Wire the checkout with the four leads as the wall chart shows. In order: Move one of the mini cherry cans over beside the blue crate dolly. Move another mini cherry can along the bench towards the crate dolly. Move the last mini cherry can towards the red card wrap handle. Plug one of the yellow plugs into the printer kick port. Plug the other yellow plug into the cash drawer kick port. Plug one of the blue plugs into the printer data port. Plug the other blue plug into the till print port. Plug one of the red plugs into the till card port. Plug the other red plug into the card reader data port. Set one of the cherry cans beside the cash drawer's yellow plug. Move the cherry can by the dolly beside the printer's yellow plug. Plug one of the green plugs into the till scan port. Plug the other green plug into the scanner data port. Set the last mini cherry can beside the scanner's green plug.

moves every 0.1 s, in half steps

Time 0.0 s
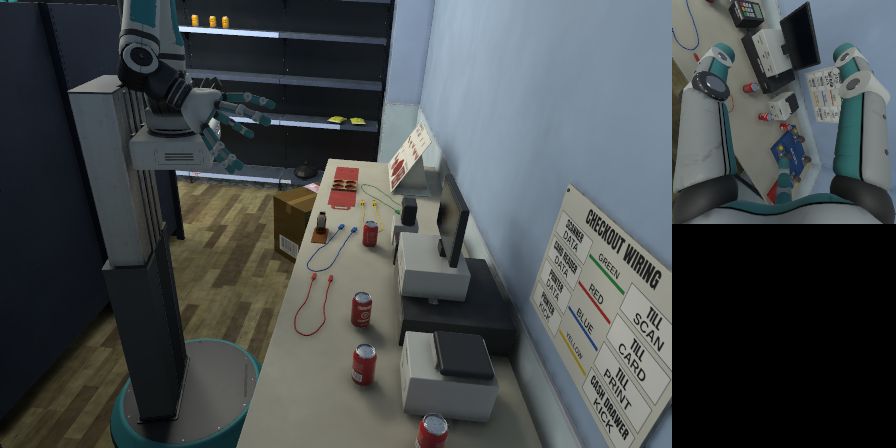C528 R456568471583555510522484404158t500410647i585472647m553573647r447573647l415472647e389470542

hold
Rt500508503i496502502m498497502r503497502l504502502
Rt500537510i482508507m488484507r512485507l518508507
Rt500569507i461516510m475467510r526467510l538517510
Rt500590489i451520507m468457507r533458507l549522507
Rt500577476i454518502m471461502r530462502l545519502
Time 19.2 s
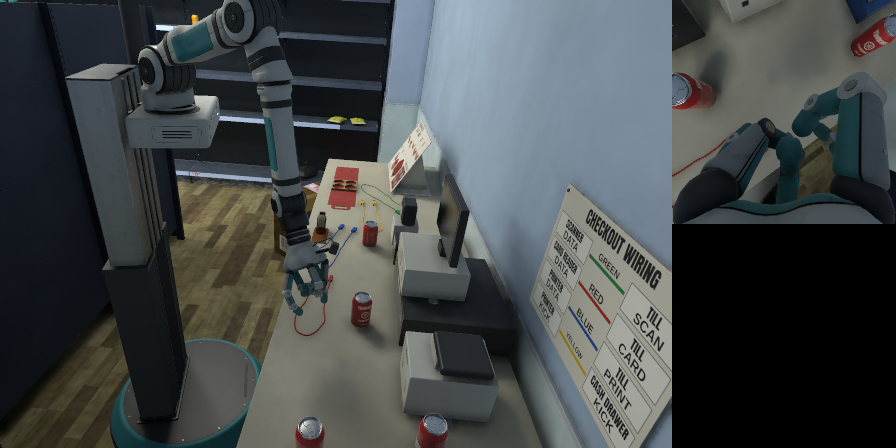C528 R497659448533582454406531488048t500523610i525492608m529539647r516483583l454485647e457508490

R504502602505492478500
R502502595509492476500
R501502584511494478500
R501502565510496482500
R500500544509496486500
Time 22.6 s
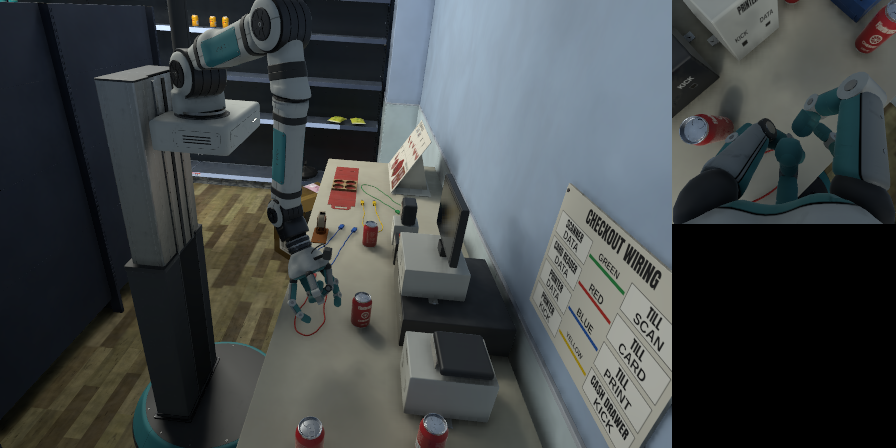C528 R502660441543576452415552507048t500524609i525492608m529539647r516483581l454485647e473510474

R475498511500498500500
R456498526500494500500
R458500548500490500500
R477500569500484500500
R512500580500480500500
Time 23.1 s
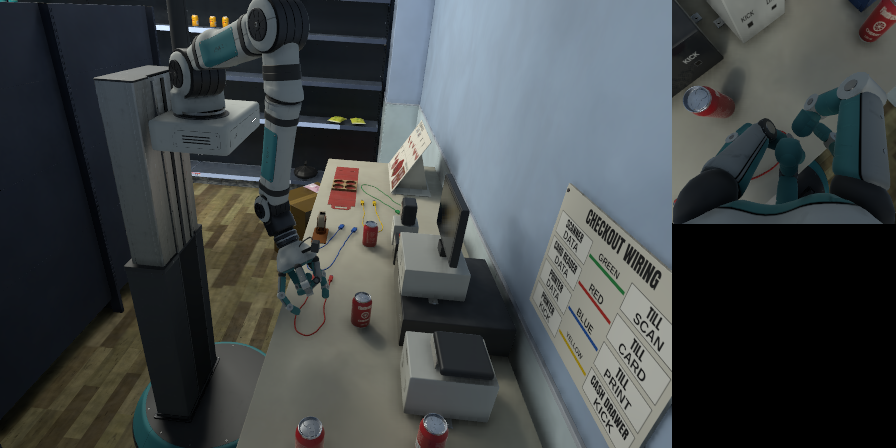C528 R495660451546577455415552501049t500524609i525492608m529539647r516482581l454485647e473511473

R545500581500480500500
R566500570500482500500
R578500556500484500500
R579498536500488500500
R573498521500492500500
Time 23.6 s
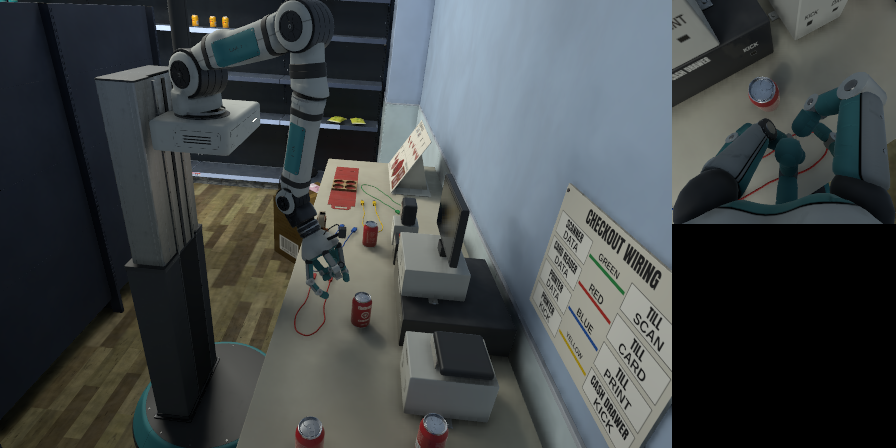C528 R513660468552577463415552487049t500524609i525492608m529539647r516482581l454485647e484511489

R556498510
R537498505
R519498502
hold
hold
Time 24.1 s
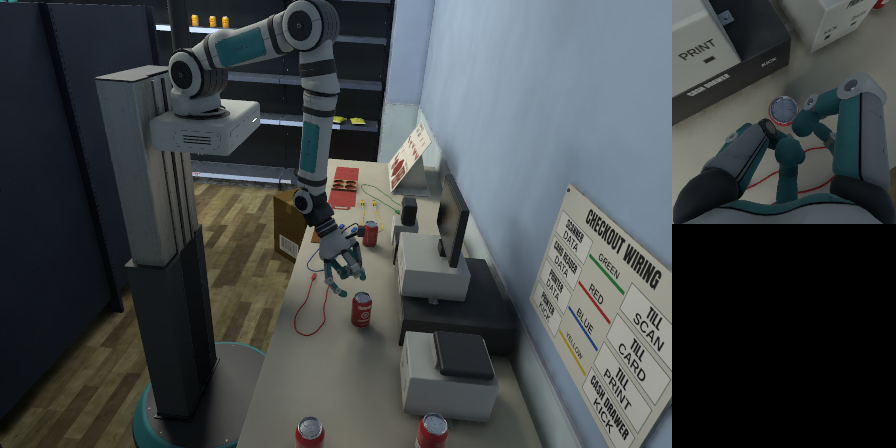C528 R522660470553577464416552486049t500524609i525492608m529539647r516482580l454485647e487511494

hold
hold
R509514492501498498500
R521530484
R522542482
R519544487
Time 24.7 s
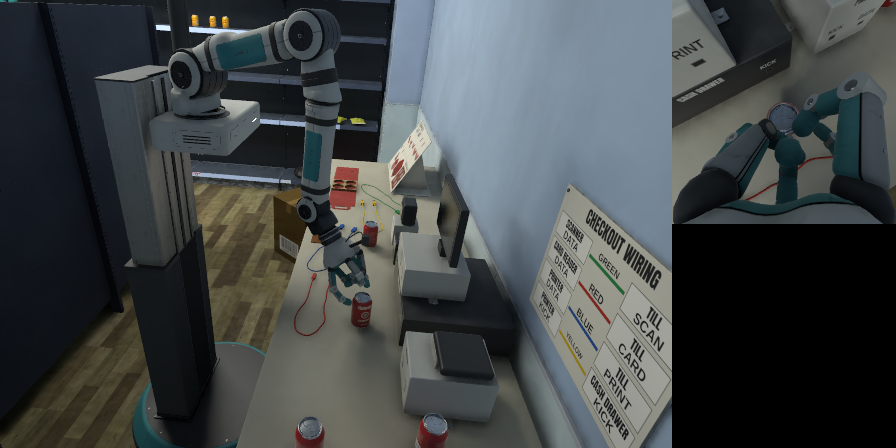C528 R525665467554576464416552485049t500524608i525492608m529539647r516482580l454485647e488517491

R511538493
R505528497
R500516500
hold
hold
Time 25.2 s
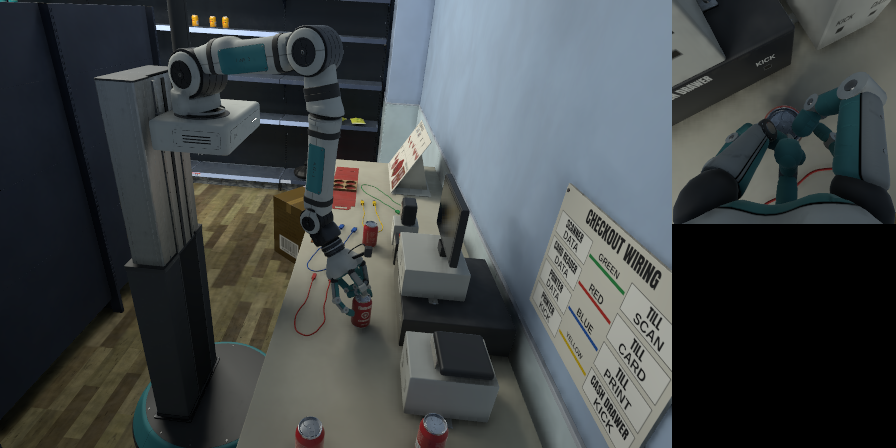C528 R528672466554576464416552485049t500524608i525492608m529539647r516482580l454485647e489523490

hold
R498502499m495493502l507502502
Rm495494502
Rm493491500l510503501
Rm492489499l512504499
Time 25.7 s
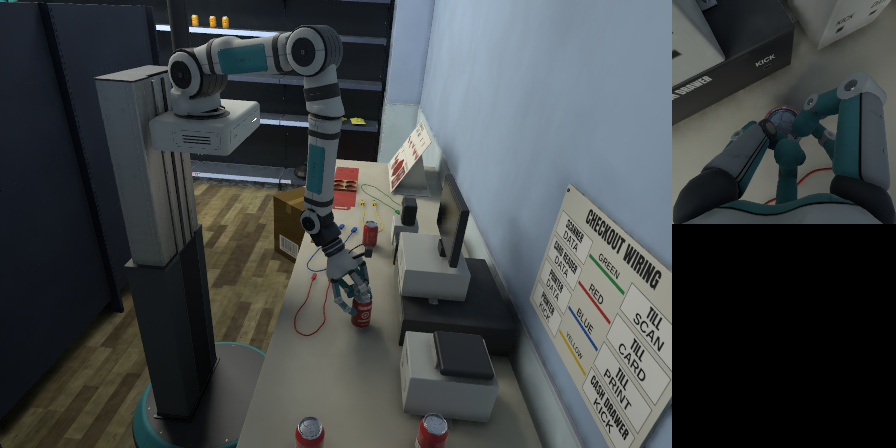C528 R528672466554577465416552485043t500525608i525492608m523532648r516482579l462487648e489523490

Rm492489498l512504498
Rm492490498l512504498
Rm492489497l512504498
Rm491489496l512505497
hold
hold
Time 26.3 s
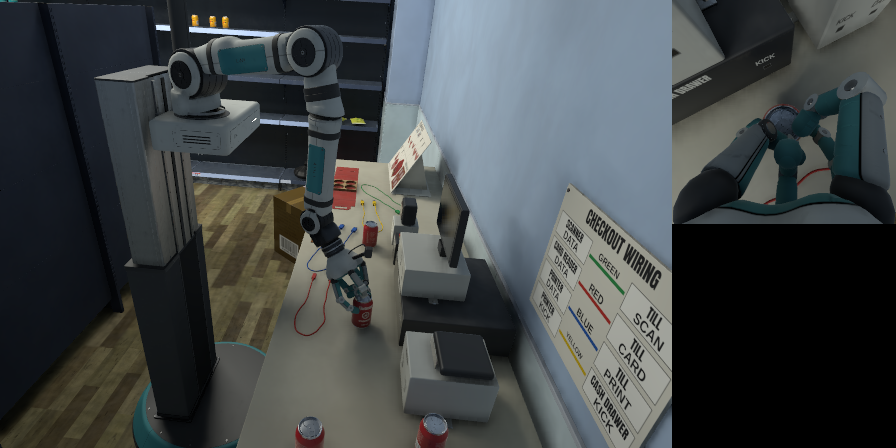C528 R528673466554577465416552485038t500525608i525492608m520525648r516482579l468488649e489523490

R498478499m491491496
R495458493500502500500l511507496
R482458472503502500500
R461474450506502499500
R451488434507504501500
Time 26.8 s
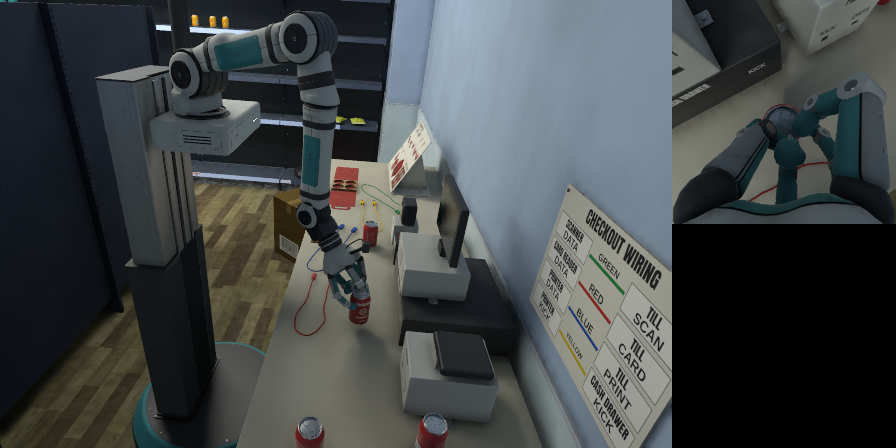C528 R524666460553577465416552488038t500525608i525492608m520525649r516482579l468488649e484516485

R449494430506504499500
R448498428506504499500
R446498430506504499500
R448496431503504500500
R448496431501504498500
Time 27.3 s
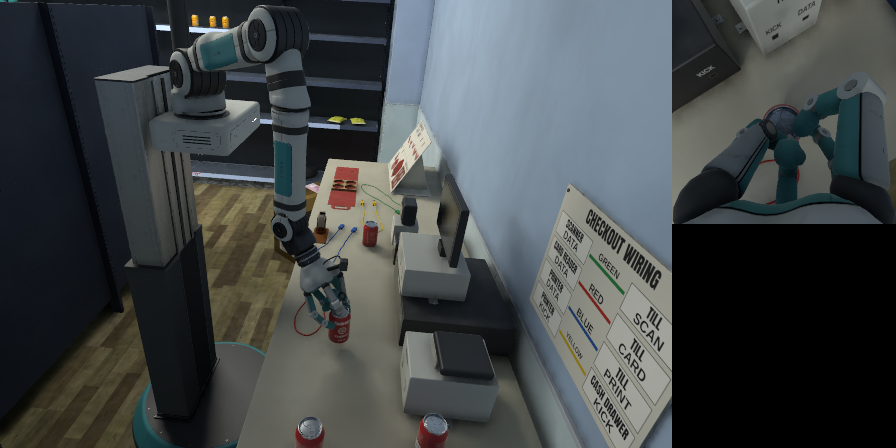C528 R510666441552579468415553493038t500525608i525492608m520525649r516482579l468488649e470515469

R446498430501502498500
R446498430
R447498433
R448498431498500499500
R448496431497500497500
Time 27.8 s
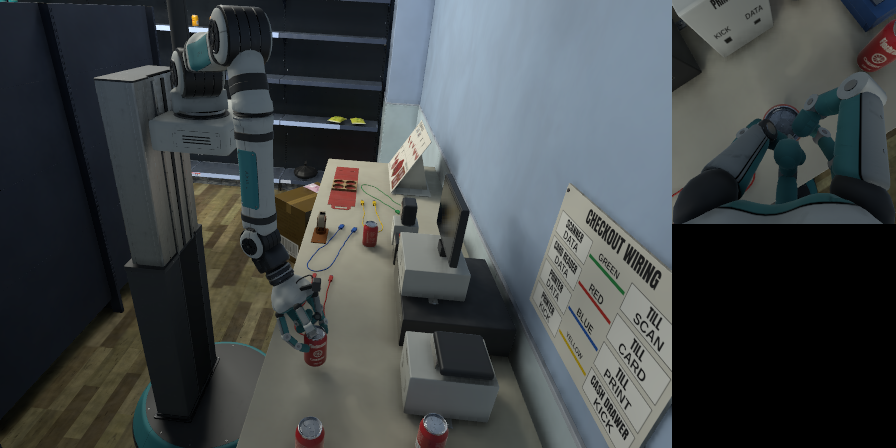C528 R496666422553579468416554494038t500525608i525492608m520525649r516482579l468488649e455516457

R447496433496500499500
R447496433494498501500
R447496433494496501500
R448496431494496501500
R450500435493496502500
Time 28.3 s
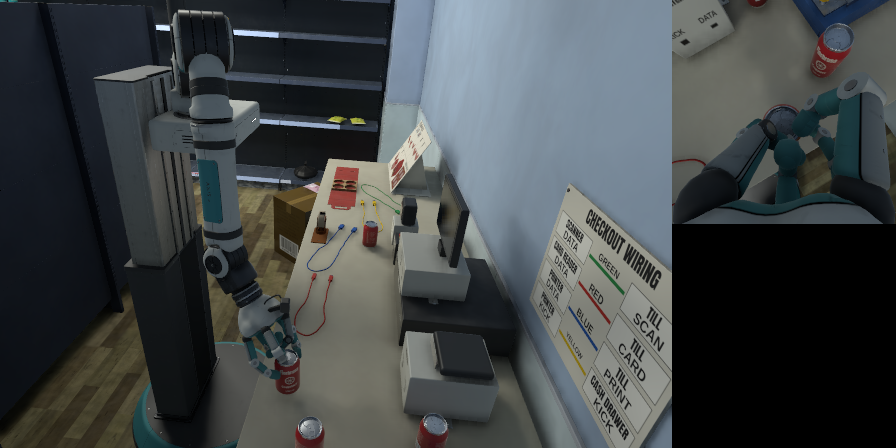C528 R482666402554577466416554490038t500525608i525492608m520525649r516482579l468488649e440519449

R461514453495496503500
R476528470496496502500
R489532485
R495526496
R500512503
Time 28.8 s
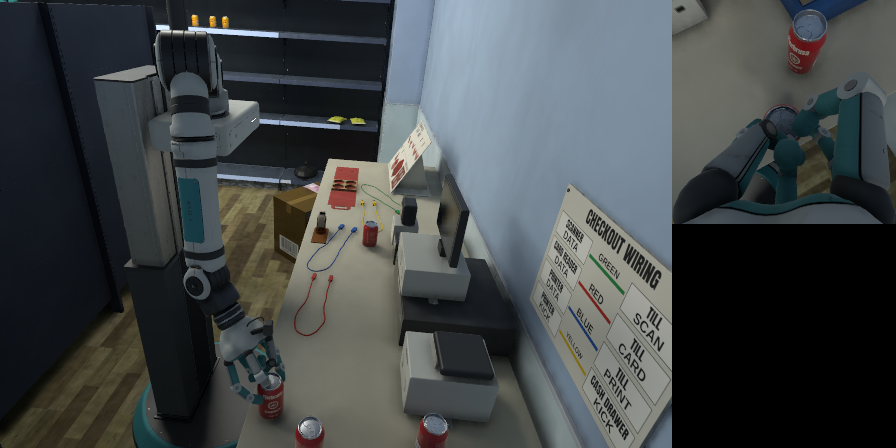C528 R476673394554577465416552486039t500525608i525492608m520525649r516481579l468488649e435527445

R499502504
hold
hold
R500500503m505508500l490497500
Rm507510500l488496500
hold
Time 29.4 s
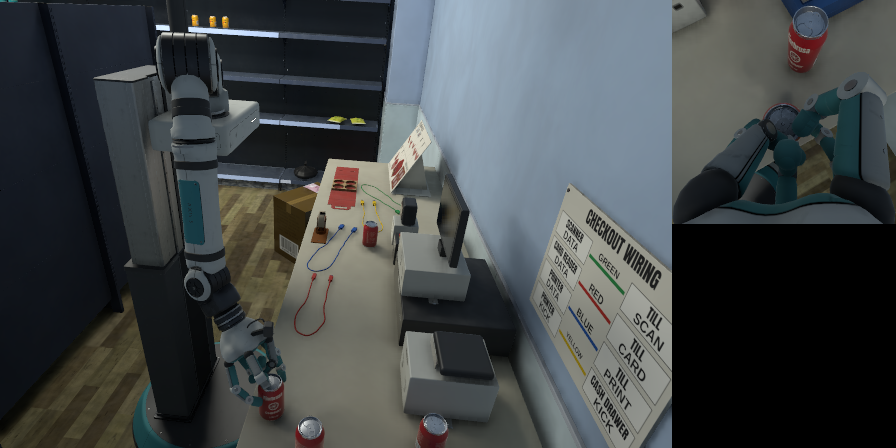C528 R476673394554577465416552486040t500525608i525492608m522527648r516481578l466487648e435528445

Rm506510499l488497499
Rm504508499l494499499
Rm502505499l497501499
Rm500502499l500501499
R499500502l500501499
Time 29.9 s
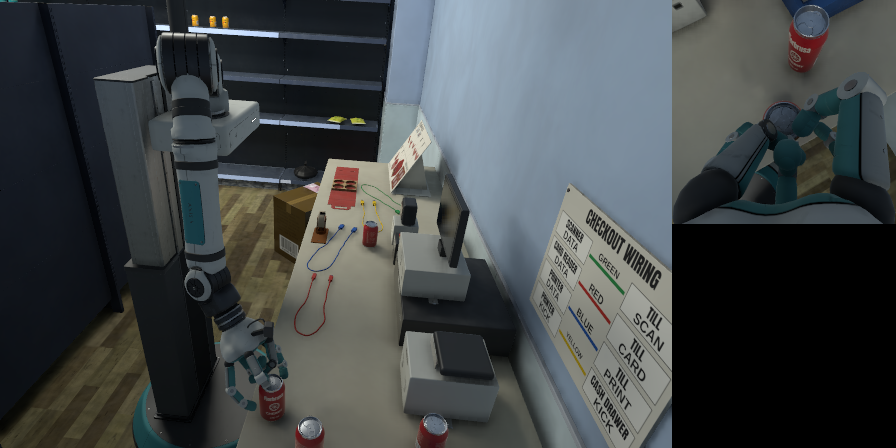C528 R476673394554577465416552486050t500525608i525492608m529539647r516481578l454484647e435528445

hold
hold
hold
R492472506m500501500
R483446514
R480428525
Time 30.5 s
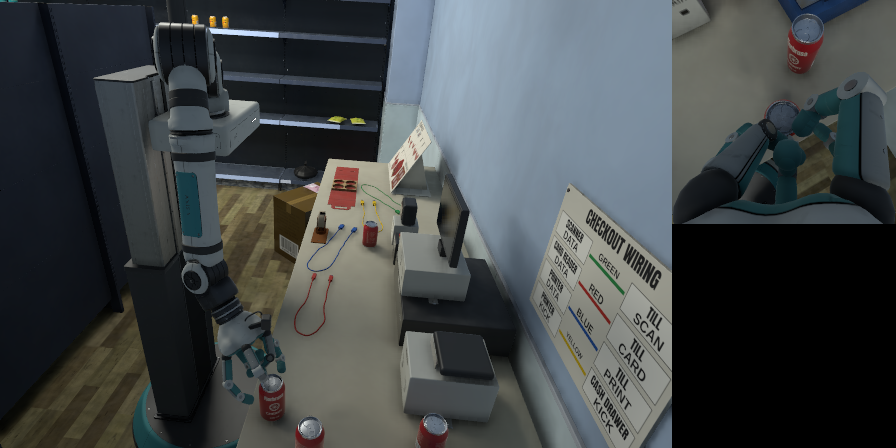C528 R475668395554577464416552486050t500525608i525492608m529539647r516481578l454485647e434522446

R484428538503500500500
R503450565507498501500
R524478590512496502500
R537494600512494502500
R538500601512492502500
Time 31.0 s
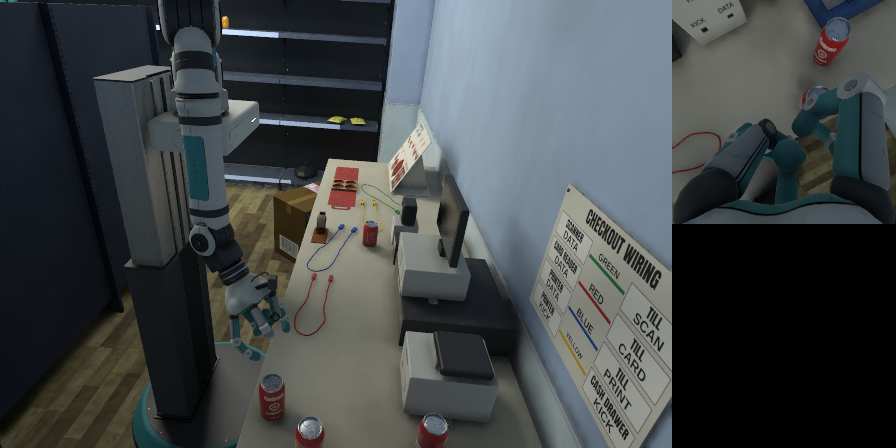C528 R477657414554579471416552487050t500525608i525492608m529540647r516481578l454485647e437508452

R538502604512492502500
R538500604509490502500
R537498603507488504500
R536500605509488505500
R536502605507486504500
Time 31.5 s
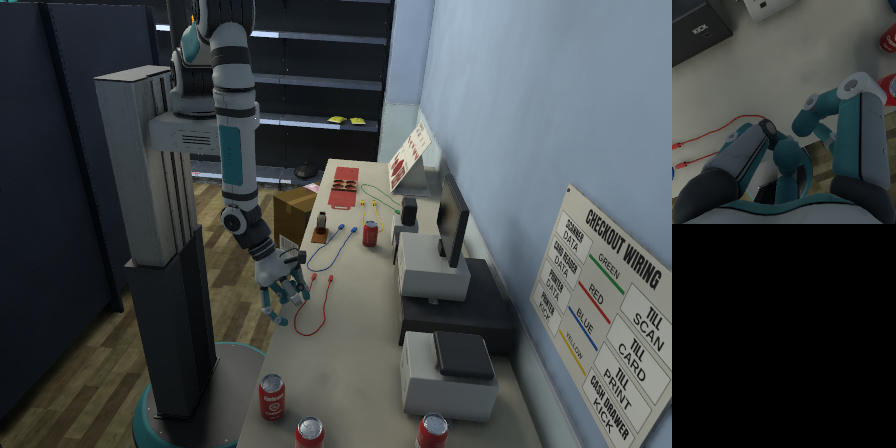C528 R488658442553583483415551484050t500525608i525492608m529540647r516481578l454485647e451504460

R537502603506484502500
R538500601505482504500
R537500603505482504500
R537500603503480503500
R537500603502478504500
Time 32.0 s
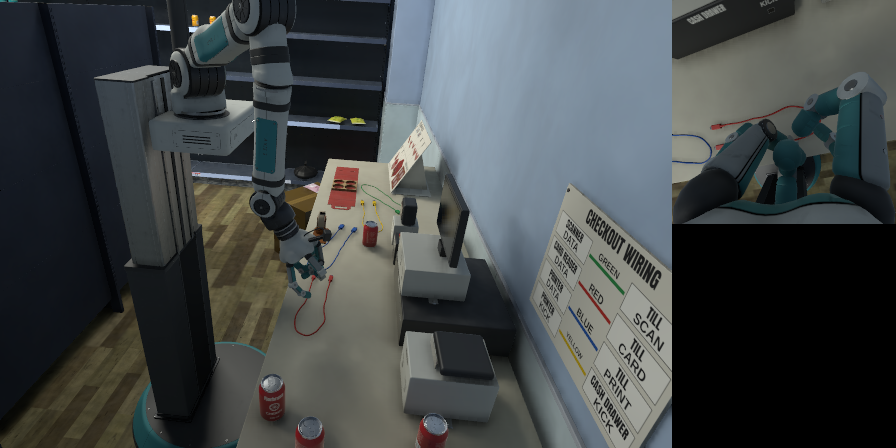C528 R497658467552585494417549474050t500525608i525492608m529540647r516481578l454485647e467503472

R537500603500478503500
R536500605499476502500
R535500602498476499500
R535500602498474499500
R535502602498474499500
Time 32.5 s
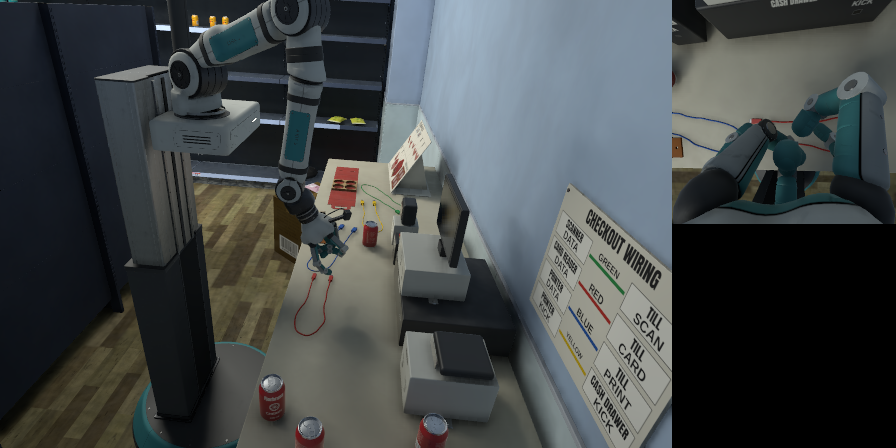C528 R508659496550586504423547456050t500525608i525492608m529540647r516481578l454485647e483503493

R535502602497474497500
R535500602495476496500
R535500602497476495500
R535500602496476492500
R537500600496476492500
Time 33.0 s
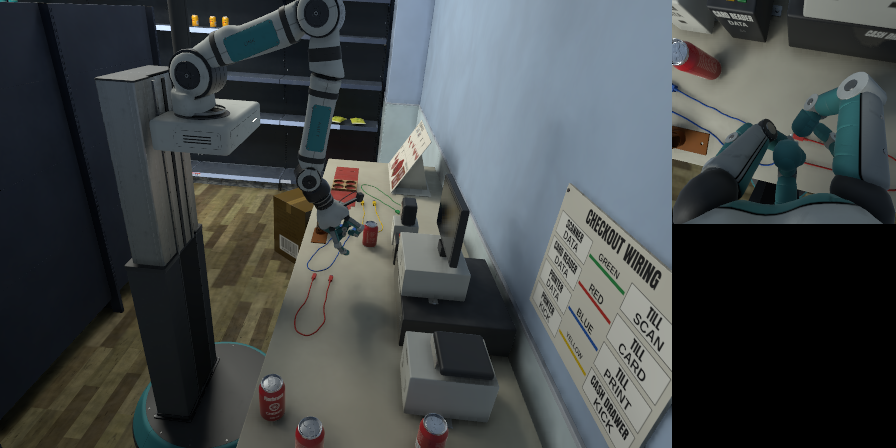C528 R519660527551585513439547436050t500525608i525492608m529540647r516481578l454485647e492505518

R537500600496478492500
R535500599498478490500
R535502599499480489500
R535502599499482489500
R533500592500484487500
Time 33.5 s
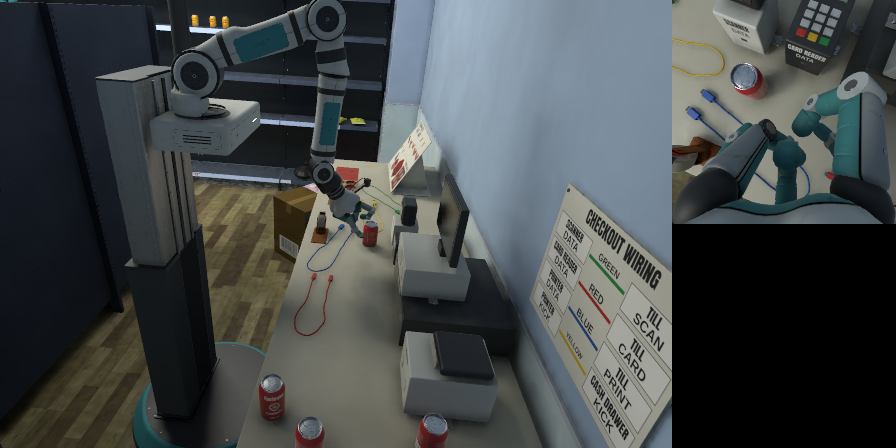C528 R530660555555581520457549424050t500525608i525492608m529540647r516481578l454485647e493508541

R528498583500486487500
R522498562500490490500
R514500540501494496500
R506500518
R500498503501500498500
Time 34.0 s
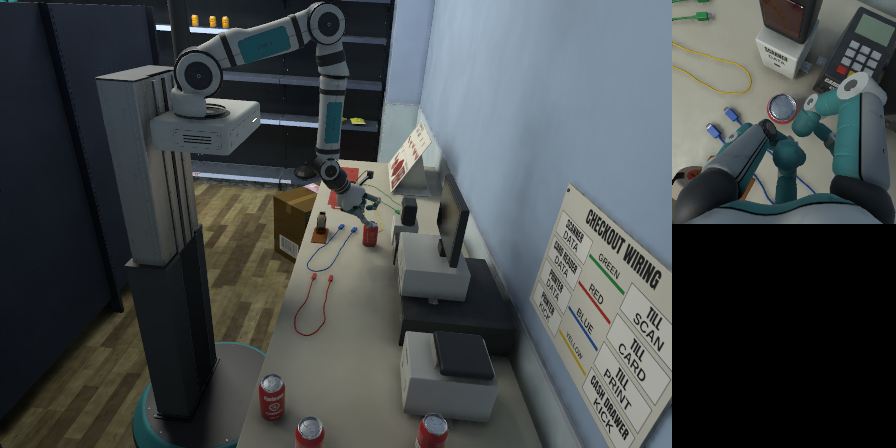C528 R535661570559577525466551421050t500525608i525492608m529540647r516481577l454485647e492511552

hold
hold
hold
hold
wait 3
R512512505r497502514
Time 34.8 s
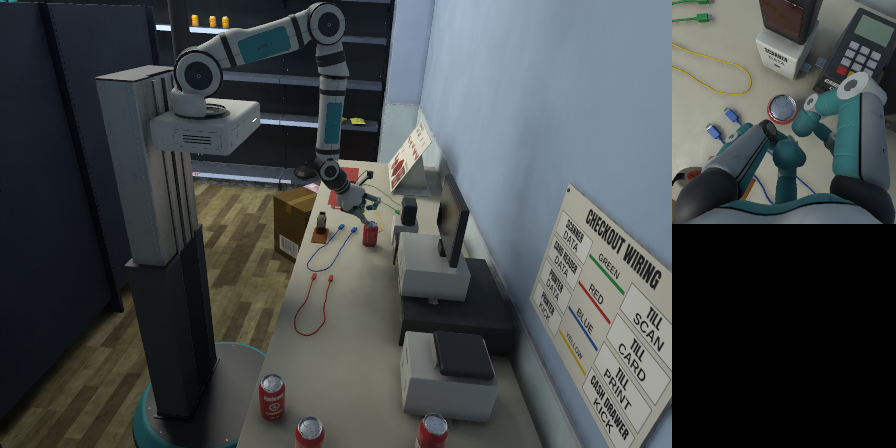C528 R535661570559577525466552421050t500525607i525492608m529540647r516481578l454485647e492511552

R525528510500498500500
R525540513
R520542511
R513536506
R506528502
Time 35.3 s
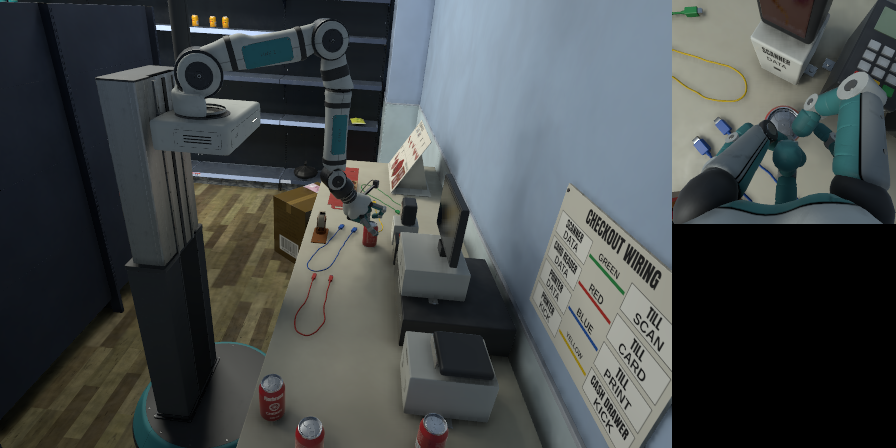C528 R541670573559577526467552421050t500526607i525492608m529540647r516481577l454485647e495521554

R500514500
R498504499
Rr497501515
hold
Rm494492500l511504500
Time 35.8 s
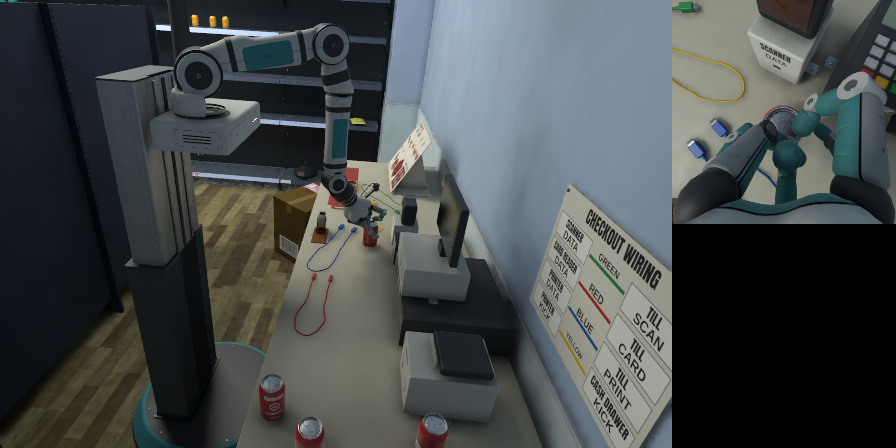C528 R542673573559577526467552421050t500526607i525492608m529540647r516481577l454485647e495523554

Rm496494502l507503503
Rm495493502l509503501
Rm493491500l511504499
Rm492489498l513504498
Rm492489497l512504498
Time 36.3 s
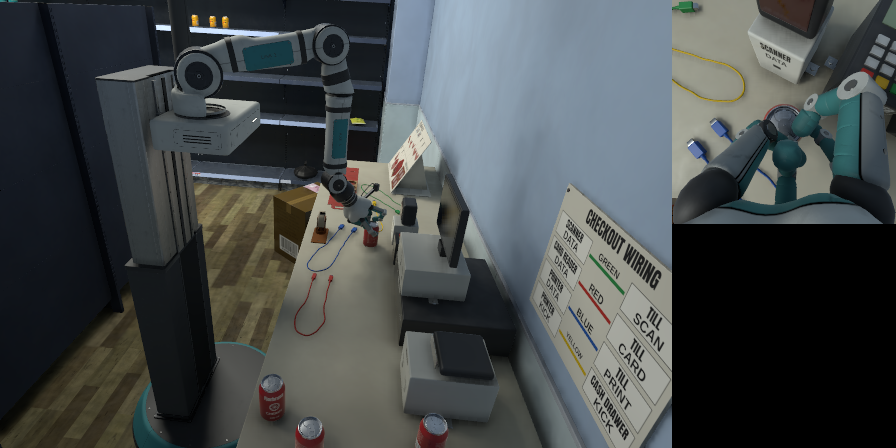C528 R542673573559577526467552421041t500526607i525492608m520528648r516481577l468489648e495523554

Rm492489497l512504497
Rm491489496l513505496
hold
hold
R496472499
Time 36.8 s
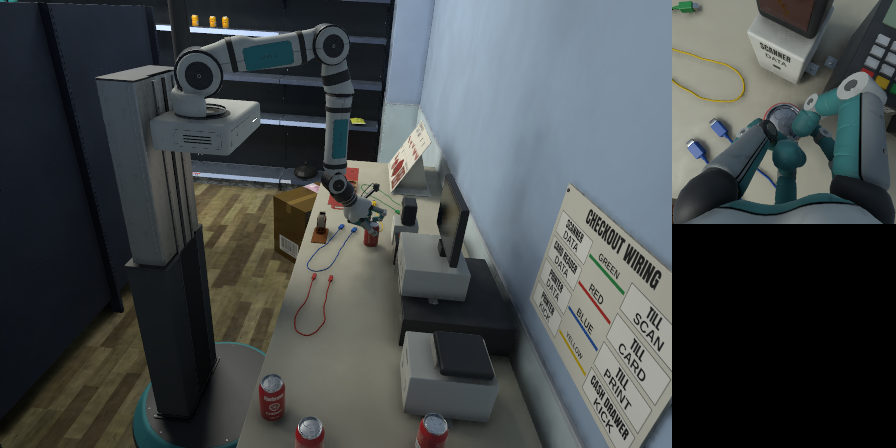C528 R542673573559577526467552421040t500526607i525492608m521526648r516481577l469489648e495524554

R492452506
R479456529502502501500
R461474553500502503500
R453488570497500503500
R449494575
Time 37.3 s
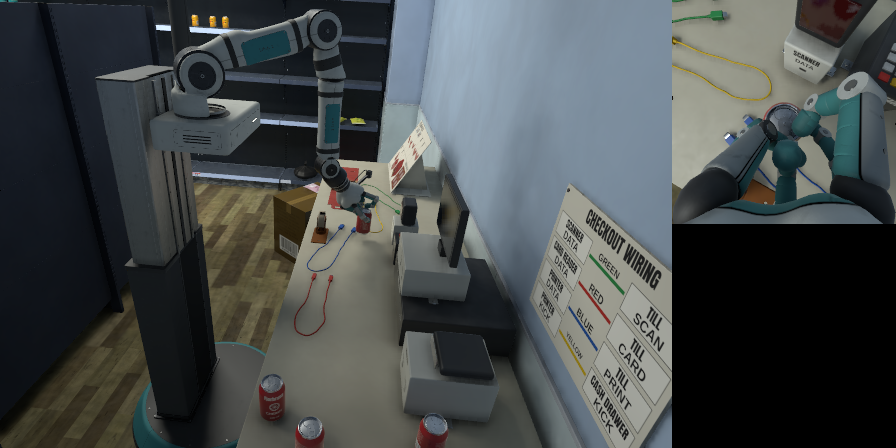C528 R534665586557578525465550421040t500526607i525492608m521526648r516481577l469489648e489515564

R449496575
R449496572500498500500
R447498573
R447498573
R446498575
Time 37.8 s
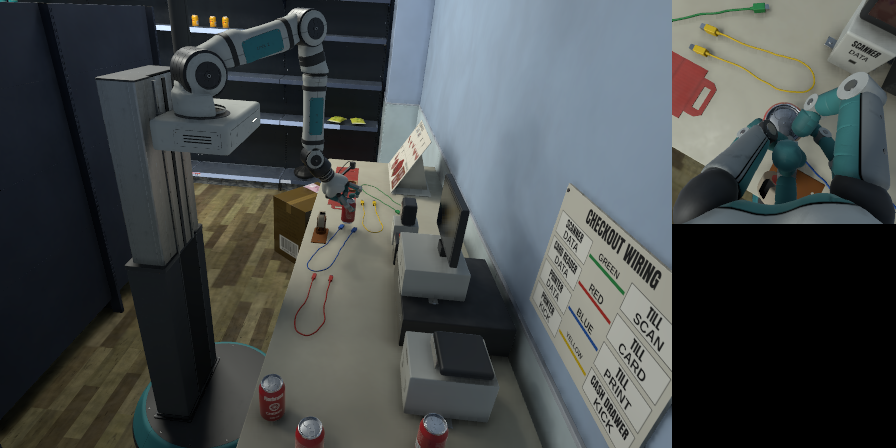C528 R520665606557578525466550420040t500526607i525492608m521526648r516481577l469488648e478515582

R448496576501500498500
R449496575
R450500570503500497500
R459514557
R471526538
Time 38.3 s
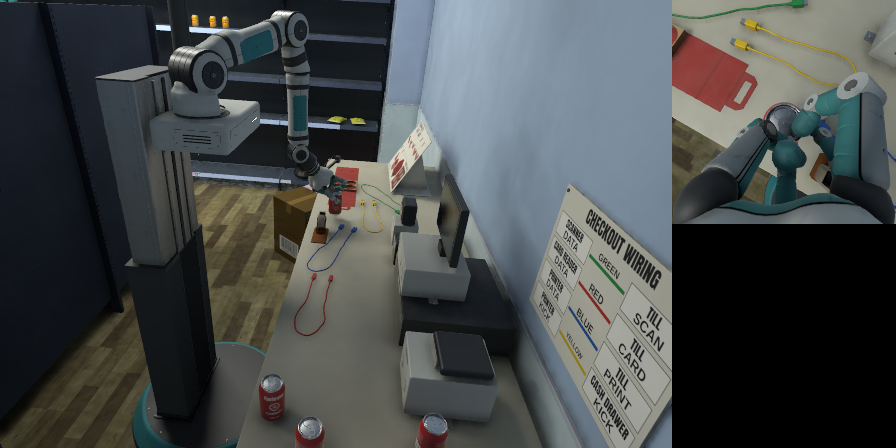C528 R508667625559577525467552421040t500526607i525492608m521526648r516480577l469488648e464517597

R486530517503500500500
R495528503
R498516499
R498502499500500500500
hold
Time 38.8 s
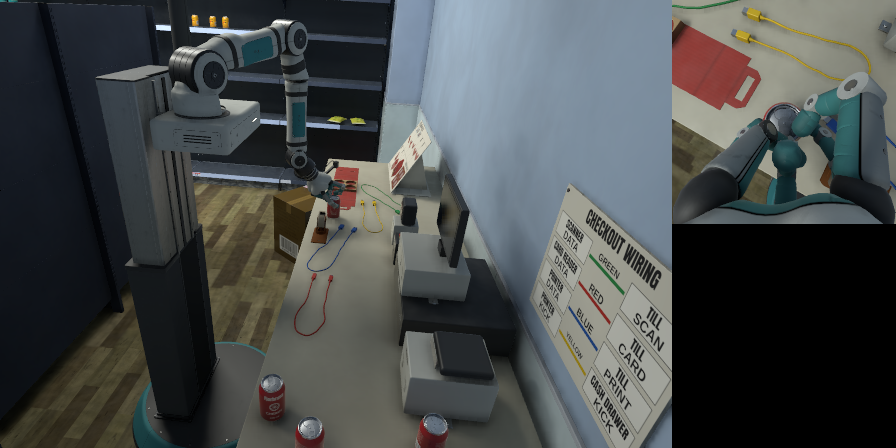C528 R507673626559577526466552422040t500526607i525492608m521526648r516480577l469488648e463523600

R497496497
Rm505507500l492497500
Rm507509500l489496500
Rm507509499l490497499
Rm507510499l489497499
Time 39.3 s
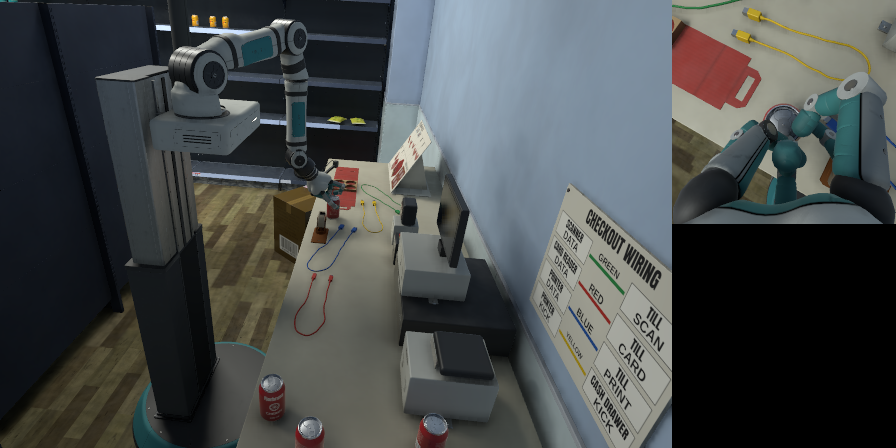C528 R507672626559577526466552422047t500526606i525492608m527534648r516480577l460485648e463523600

Rm504507499l491498499
Rm502504499l494499499
Rm500502499l498500499
hold
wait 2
R489474494
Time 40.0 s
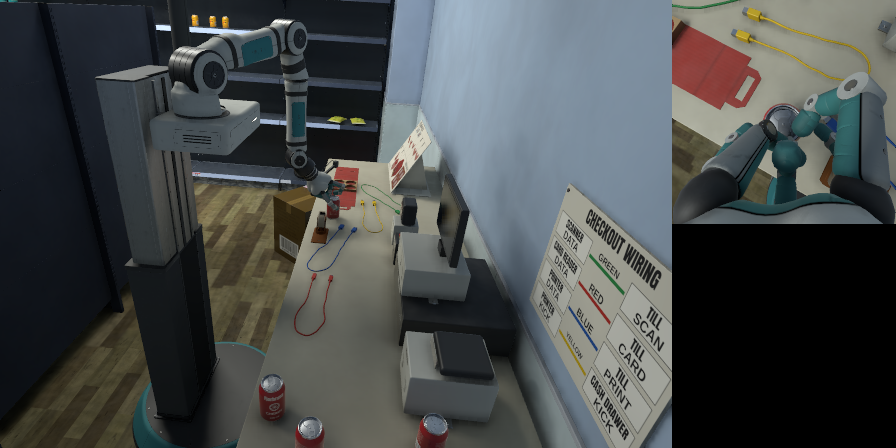C528 R507672626559577526466552422051t500526607i525492608m529540647r516480576l454484647e463523600

R480446489
R478426489497498500500
R481426492493496502500
R500452503486490504500
R521486512479484506500
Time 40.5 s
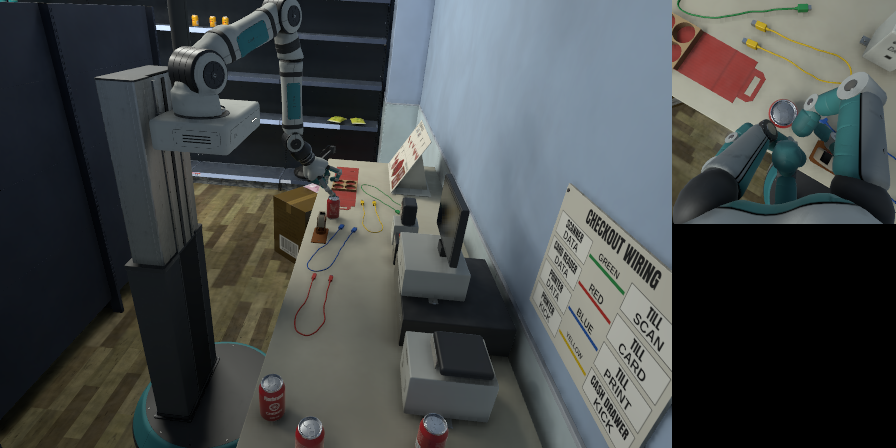C528 R504657625557579524469547418051t500526607i525492608m529540647r516480576l454484647e459507596

R533502520477482509500
R535504521479480513500
R533504520483478514500
R533504517486476514500
R533504517490476515500
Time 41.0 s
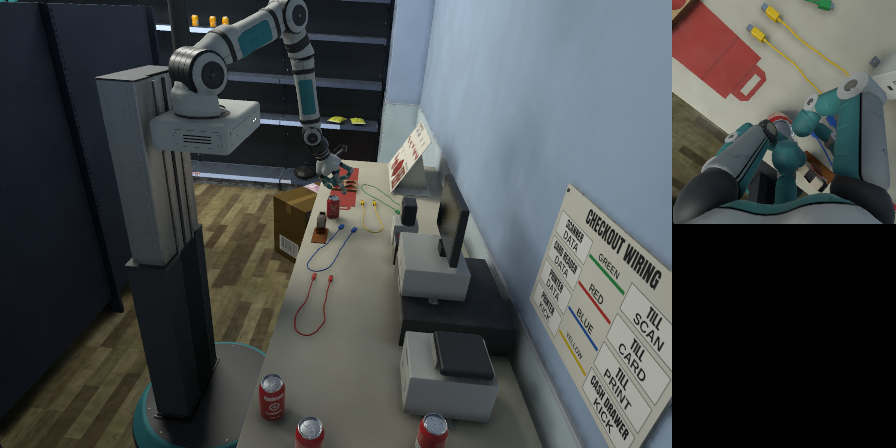C528 R512659630545588518480530407051t500526607i525492608m529540647r516480576l454484647e464507592

R533506517494476516500
R527506514497478513500
R521502509500482510500
R518502507501484508500
R518502510505480507500
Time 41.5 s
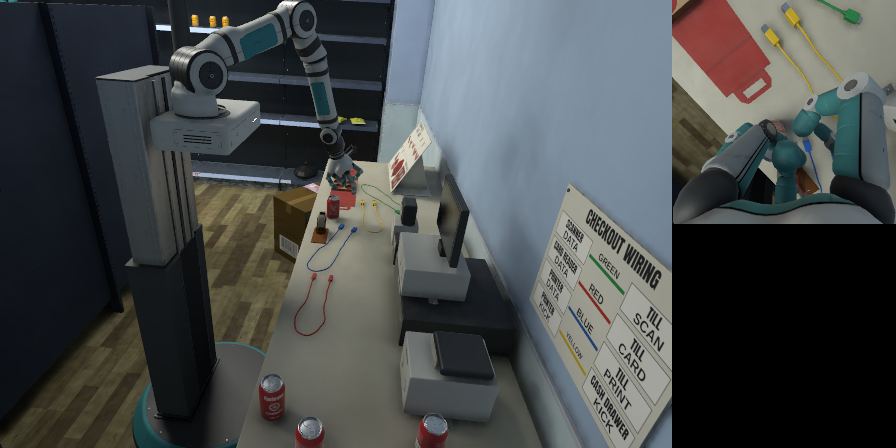C528 R519661634530593522496524403051t500526607i525492608m529540647r516480576l454484647e470511588

R525504513506476508500
R530506514508474509500
R531506513512470507500
R531506515516468506500
R533504517520468504500
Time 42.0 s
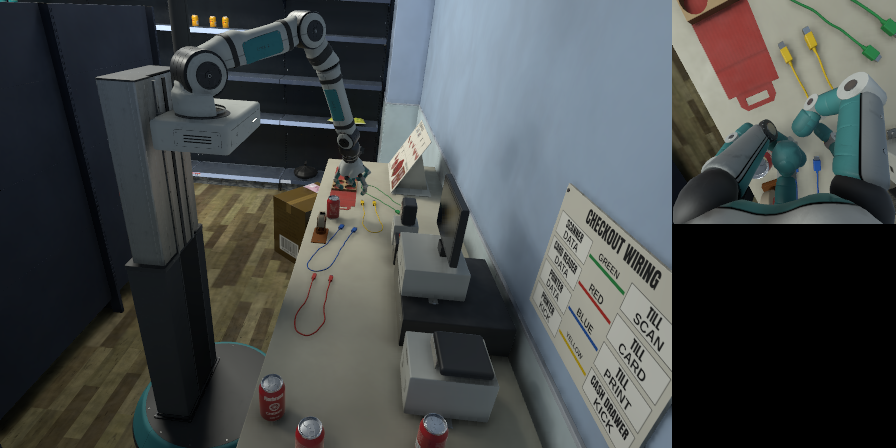C528 R527663639516592535517532407051t500526607i525492608m529540647r516480576l454484647e478517583

R531504515522468502500
R530506514523470498500
R528506513525472495500
R527506512526472493500
R527504512526474490500
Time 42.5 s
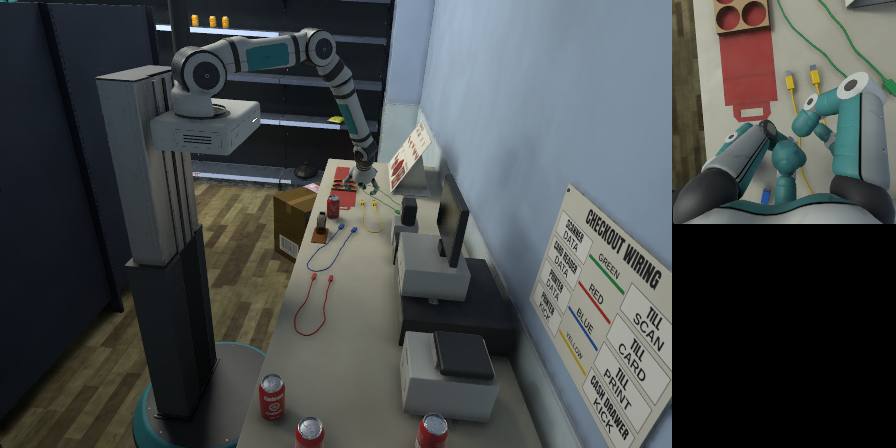C528 R535665644504583555542549424051t500526607i525492608m529540647r516480576l454484647e486529577

R522504511525478489500
R518504510522482489500
R512502505516488490500
R506500502511492493500
hold
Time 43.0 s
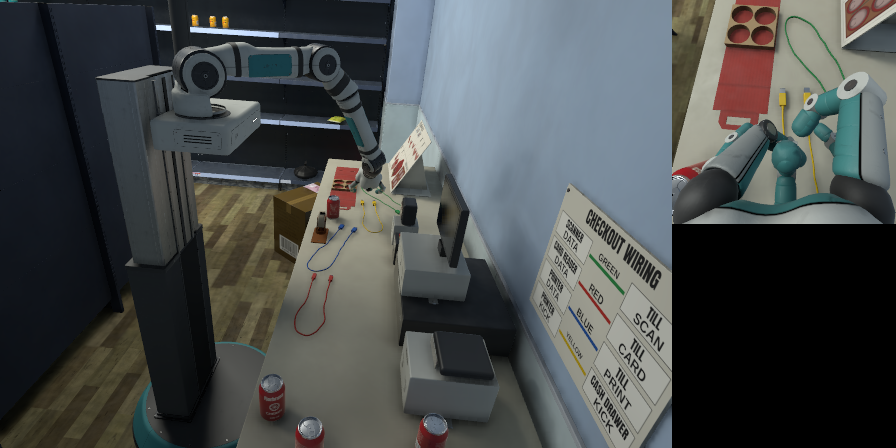C528 R541666648499571570559557443051t500526606i525492608m529540647r516480576l454484647e489538574

hold
R498496499
hold
Rm494492500l510504500
hold
Rl508503500
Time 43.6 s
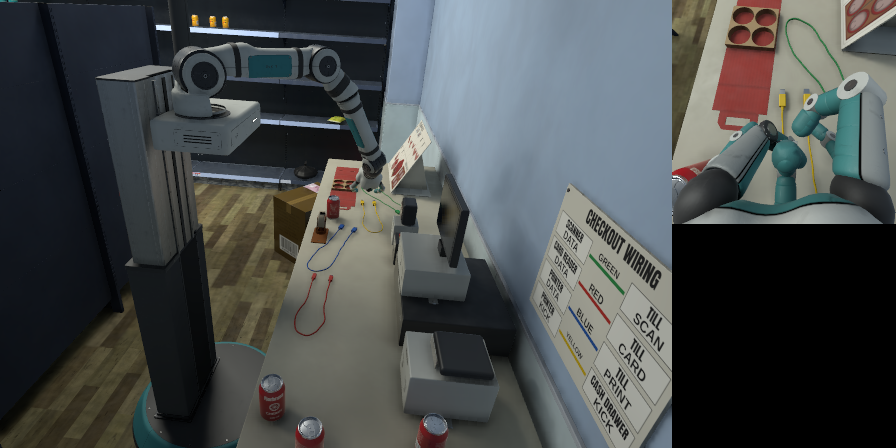C528 R541666648499571571559557443046t500526605i525492608m525534647r516480576l461487647e489539574

hold
hold
Rm499499500
hold
Rr497502515
Rr497502515
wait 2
R497516500r499500502
R497538503
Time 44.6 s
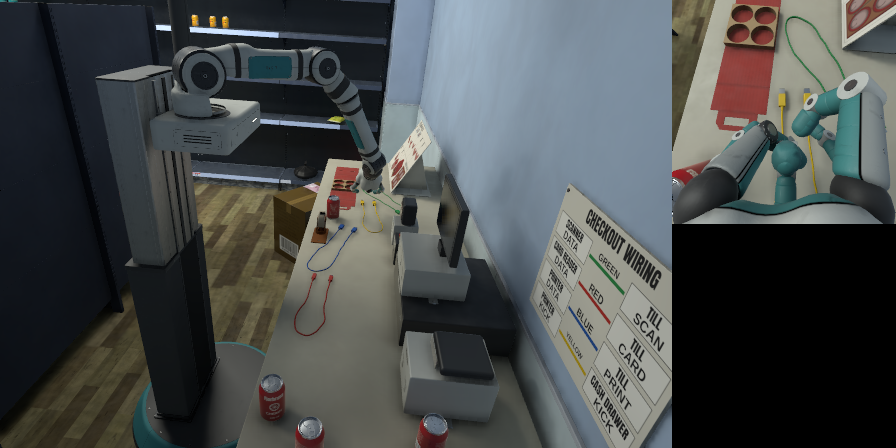C528 R541667648499571571559557443044t500526605i525492608m523531647r516480576l463488647e489540574

R496556505500498500500
R498564509r500500502
R497560513r500500502
R494548516r500500502
R496530515r500500502
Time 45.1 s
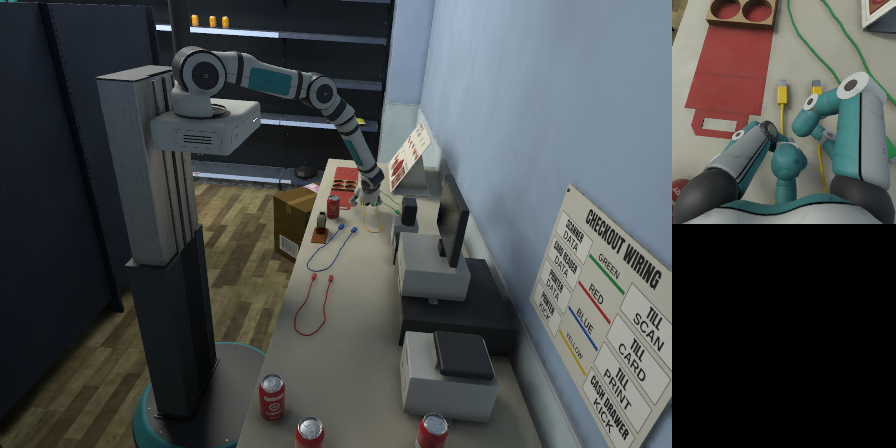C528 R541683651498571571560557444044t500527604i525492608m523531647r515481573l463488647e488558574

R497520510
hold
R498500499r500500502
Rr500500502
Rr500500502
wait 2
Rr500500502l501500500
Rr500500502
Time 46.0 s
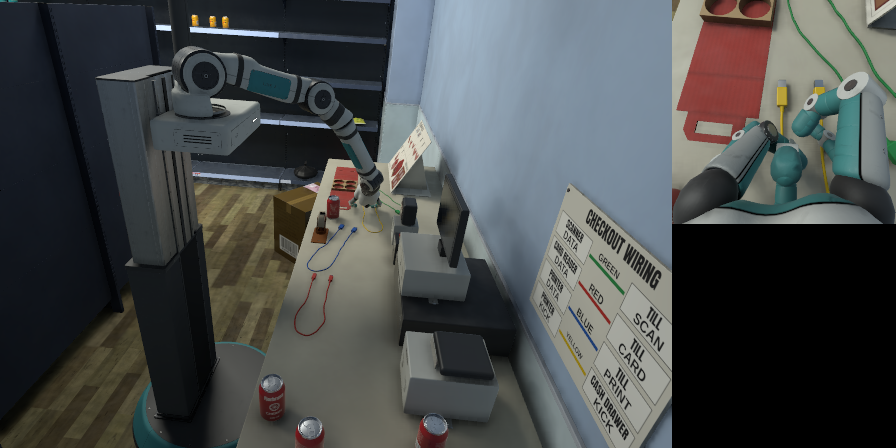C528 R541686653499571571560557444043t500527603i525492608m523531647r515482570l463488647e486562575

Rm499499500r500500502l502501500
hold
Rm499499499
Rm499498499r500500502l502501499
Rr500500502
Rm499498499r500500502
Rl502500499
Rm499499499
Rm499499499
Rm499499499r500500502l502501499
R497498500m499499499
R496500515m499499499
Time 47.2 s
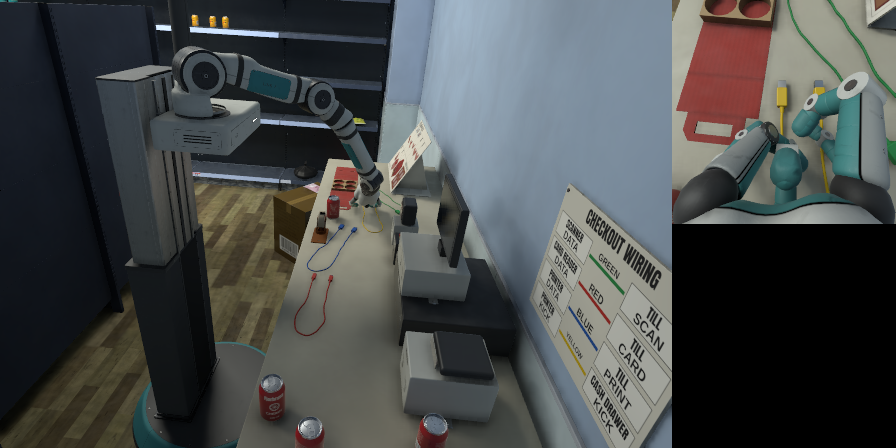C528 R541686653499571571560557444040t500528602i525492608m520527644r514482569l469490645e486562575

R493502528m499499499l502501499
R494504526m499499499r500500502
R497506516m499499499r500500502
Rm499499499r500500502l502500499
Rm499499499
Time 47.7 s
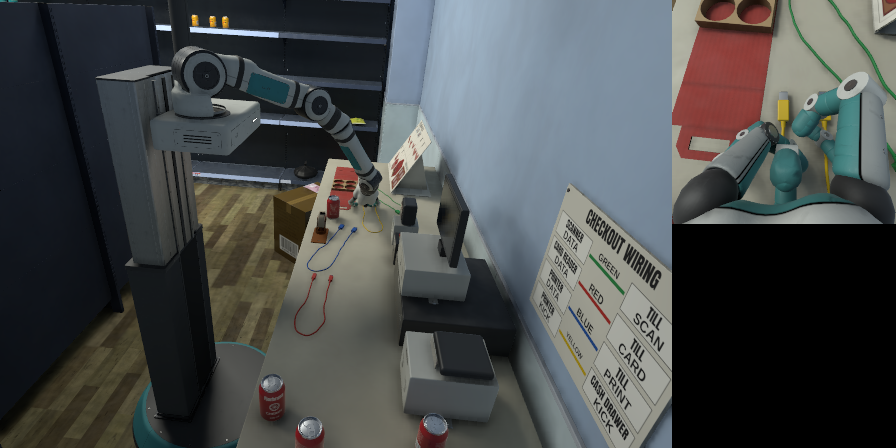C528 R540688658499571571560557444038t500528602i525492608m519526642r514483568l471490643e484568576

R497496497m499499499l502500499
Rm499499499l502501499
Rm499499499r500500502
Rm499498499
R497506500500498500500m491487493r499500515l516505491
R499522502
